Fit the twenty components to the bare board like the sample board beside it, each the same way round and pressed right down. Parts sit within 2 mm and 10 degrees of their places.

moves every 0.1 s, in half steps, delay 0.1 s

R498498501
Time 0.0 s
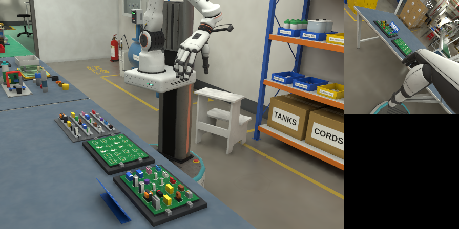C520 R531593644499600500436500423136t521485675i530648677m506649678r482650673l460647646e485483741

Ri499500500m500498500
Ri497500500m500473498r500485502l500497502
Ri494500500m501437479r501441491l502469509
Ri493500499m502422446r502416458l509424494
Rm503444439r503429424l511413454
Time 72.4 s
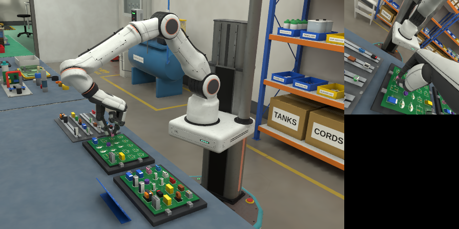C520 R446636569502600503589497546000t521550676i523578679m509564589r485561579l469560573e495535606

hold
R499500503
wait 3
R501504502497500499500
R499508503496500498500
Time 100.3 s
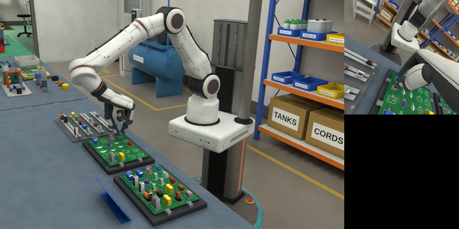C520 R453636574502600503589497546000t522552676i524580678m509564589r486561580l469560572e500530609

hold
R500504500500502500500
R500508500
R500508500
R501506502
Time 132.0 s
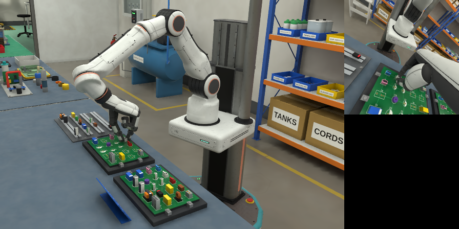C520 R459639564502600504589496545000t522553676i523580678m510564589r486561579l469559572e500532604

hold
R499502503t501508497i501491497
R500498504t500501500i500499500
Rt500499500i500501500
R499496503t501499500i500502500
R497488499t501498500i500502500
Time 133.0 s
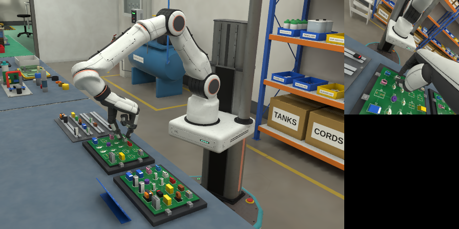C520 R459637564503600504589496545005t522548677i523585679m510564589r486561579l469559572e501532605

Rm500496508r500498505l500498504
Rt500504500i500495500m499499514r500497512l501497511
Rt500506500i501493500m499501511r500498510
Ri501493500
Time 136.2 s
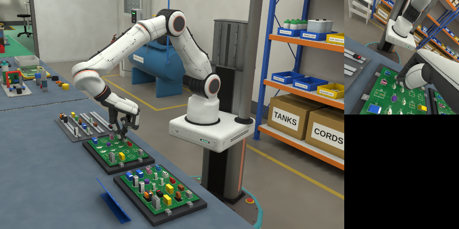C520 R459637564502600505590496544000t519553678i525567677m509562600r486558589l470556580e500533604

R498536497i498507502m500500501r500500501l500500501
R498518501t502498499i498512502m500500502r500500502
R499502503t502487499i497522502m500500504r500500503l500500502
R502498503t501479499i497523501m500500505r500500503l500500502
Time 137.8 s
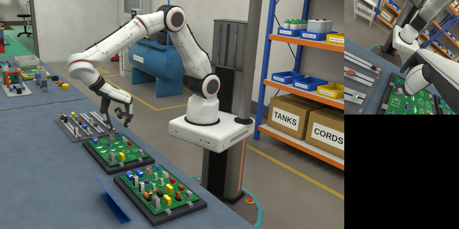C520 R448633585503600503589496546026t521533677i521600678m509562605r486557594l470555585e500528614

R453502591501496502500
R464506574
R476510551
R487512530
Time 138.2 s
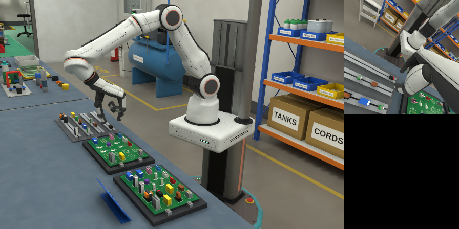C520 R440634601502600502588497548026t521533677i521600678m509562605r486557594l470555585e497528620

R496510514
R499506503
hold
hold
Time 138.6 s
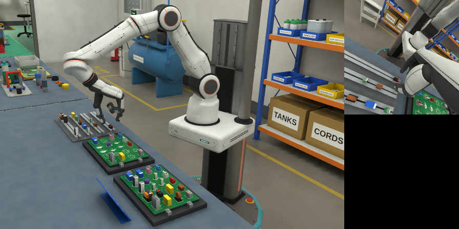C520 R439636602502600503588497548026t521533677i521600678m509562605r486557594l470555585e496529620

hold
hold
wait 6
R503512501500498500500t500507500i500494500
R503524501
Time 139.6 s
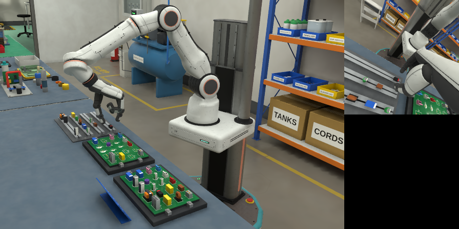C520 R439636602502600503588497548025t521534677i521599678m509562605r486557594l470555585e496529619

R501528502t500507500i500493500
R501522502t500505500i500493500
R501512502t500505500i500493500
Rt500504500i500493500
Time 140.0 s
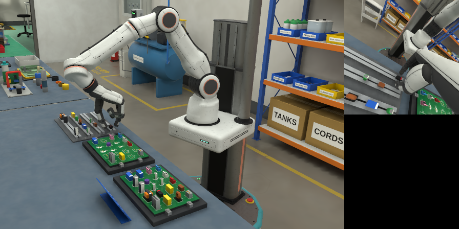C520 R439642602502600503587496548012t521543677i522590679m509562605r486557594l470555585e494530619

Rt500505500i501493500
Rt500505500i501493500
Rt500505500i501493500
Rt500505500i501493500
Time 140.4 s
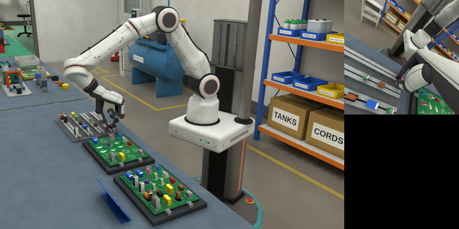C520 R439641602502600503587497549002t521549677i523581679m509562605r486557594l470555585e494530619

R503500501t500505500i501493500
Rt500503499i500495498
Rt501510497i502489496m500500497r500500497l500501497
Rt502516494i503483493m500499495r500500496l501500496
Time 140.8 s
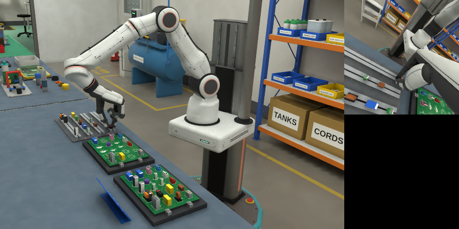C520 R439641602502600503587497549000t521550677i523579679m509562605r486557593l470555584e494530619

Rt502519494i503482493r500500496l501501496
Rt502519494i503480493m500500495r500500496l501501496
R501496502m500500495r500500496l501501496
R501490502r500500496
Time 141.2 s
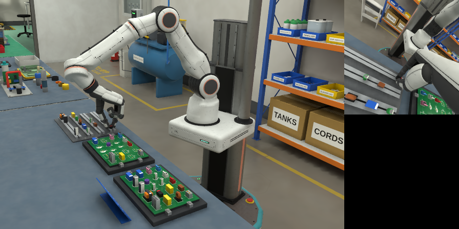C520 R439641602502600503587497549000t521551677i523578679m509562598r486557587l470557579e494530619

R502478499500496500500m500500496r499501496l500501497
R504464491500486500500m500500496r499501496l500501497
R509458479500472500500
R512464465500452500500m500500496r500501497l500501497
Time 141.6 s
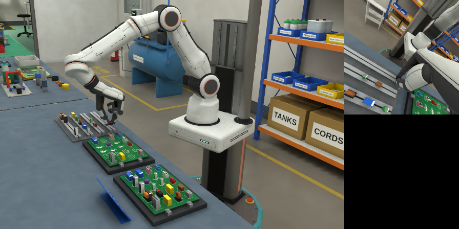C520 R440635600502600503582497558000t521551677i523578679m509562593r486557583l470558575e498528618

R514478451502434499500
R518490442502422499500m500501497r500502498l500501498
R517498437502416499500
R519500436500414500500m500502498r499502499l500501499
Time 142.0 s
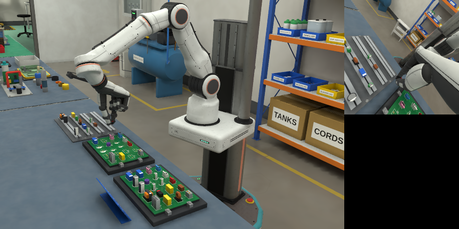C520 R443632588501600504538496592000t521551677i523578679m509563590r486559581l469559573e507526613

R519500436500412500500
R517498437500412500500r499502499
R517496437498414501500
R517498437497414499500
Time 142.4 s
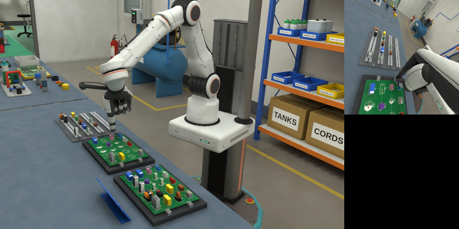C520 R446632574500600504473496596000t521551677i523578679m509564589r485561580l469560572e518522612

R517498437497412499500
R516498438496412500500
R517496440497414502500
R517496440497414502500
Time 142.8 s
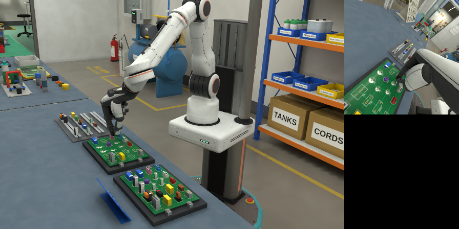C520 R449632560499600504419497559000t521551677i523578679m509564589r485561580l469560572e528518619

R516498438496414500500
R515498441495414498500
R515498441495414498500
R514500444494418501500
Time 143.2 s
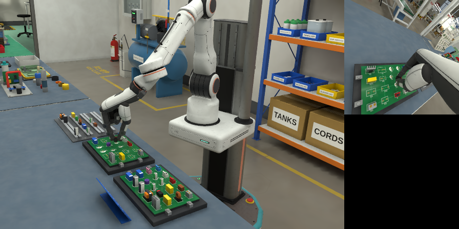C520 R453633547499600502400499497000t521551677i523578679m509564589r485561580l469560572e533515627

R511506450494430501500
R506512462495446498500
R503514477495466498500
R500512491496484500500
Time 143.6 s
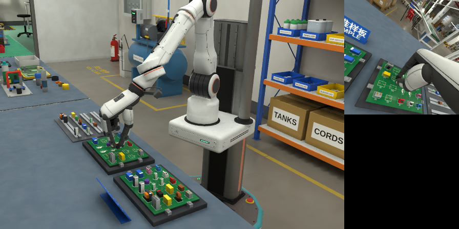C520 R456635537499600500410499456000t521551677i523578679m509564589r485561580l469560572e533515629

R499510498496496500500
hold
hold
hold
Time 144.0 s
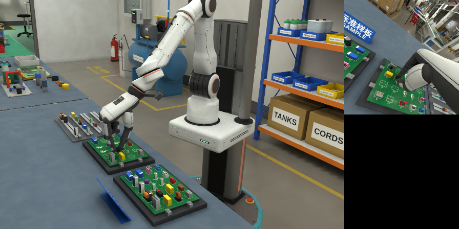C520 R456637537499600499411498454000t521551677i523578679m509564589r485561580l469560572e533515628

R499500503
hold
hold
hold
R498504501501502497500
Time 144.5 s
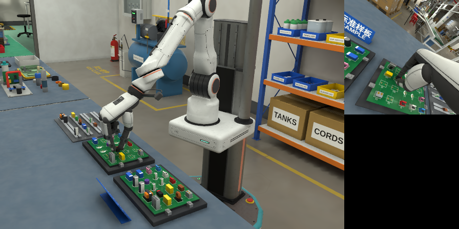C520 R455637537499600499411498454000t521551677i523578679m509564589r485561580l469560572e533515628

R500508500501504497500
R500510500
R501506502
R502506503
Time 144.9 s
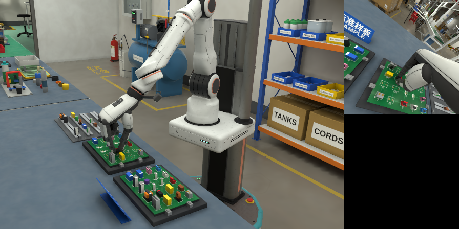C520 R455639537500600499410499456000t521551677i523578679m509564589r485561580l469560572e532516627

hold
R501504502
hold
hold
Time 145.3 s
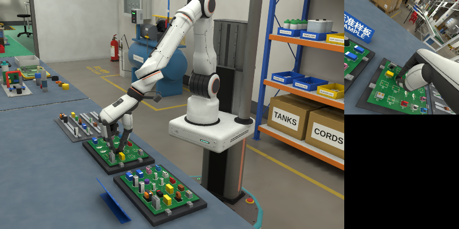C520 R455639537500600499410499456000t521551677i523578679m509564589r485561580l469560572e531516627

R500504504
R500506504
R502508503
R502510503
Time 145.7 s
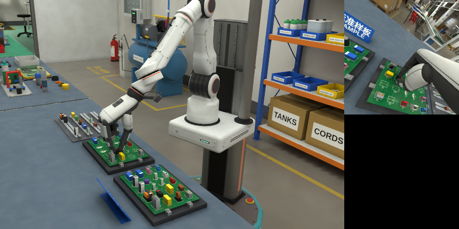C520 R455639537500600499410499456000t521551677i523578679m509564589r485561580l469560572e531516627

R502510503
hold
hold
R502510503t505526490i505473488m500500501
R502512503t505530489i506470487
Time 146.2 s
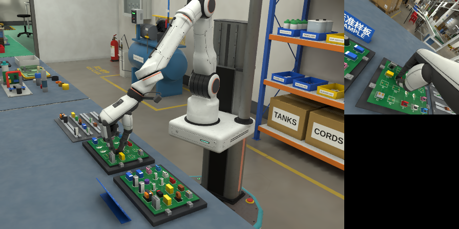C520 R455639537499600498410499456000t521551677i523578679m509564589r485561580l469560572e531516626

R500514504i506469486
R501516506t505530489m500500499
R501520506
R502522508
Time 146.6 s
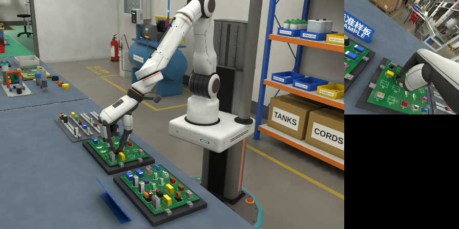C520 R455640537499600498410499456000t521551676i523577679m509564589r485561580l469560572e531516626

Rt504530488
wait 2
R502510503t502516495i503484494
R501500502t500500501i500500501
R501498502t500499500i500501500
